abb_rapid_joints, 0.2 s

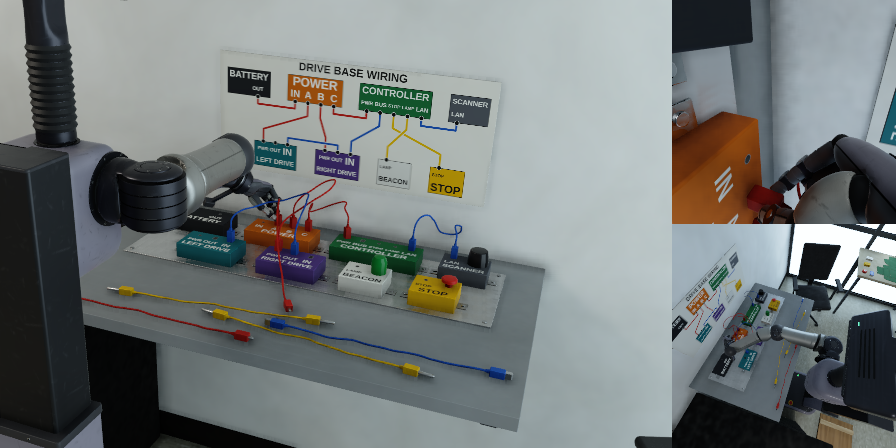R joints 91 4 56 48 57 69 -133, 675 -113 63, -1 -67 -74, 100 0 -2, 2, tips 11 30 103, 13 52 105, 6 38 53, -8 36 47. Torso joints 772. Base. Camera -854 -758 735, 88 28 -38, 33 -94 5
MoveAbsJ [90.7,3.7,55.8,47.9,57.1,68.8,-132.6], vmax, fine, tool0;
g_MoveTo 2.2;
Set_thumb [11.3,30.0,103.5];
Set_index [12.9,51.5,105.3];
Set_middle [5.7,38.1,52.8];
Set_ring [-8.4,36.5,47.0];
Set_torso [771.8];
Set_base [0.0,0.0,0.0];

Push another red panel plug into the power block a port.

MoveAbsJ [91.3,3.9,56.0,48.2,57.4,69.1,-133.1], vmax, fine, tool0;
g_MoveTo 1.5;
Set_thumb [10.3,29.4,103.0];
Set_index [12.9,53.6,105.3];
Set_base [0.1,-0.2,0.0];
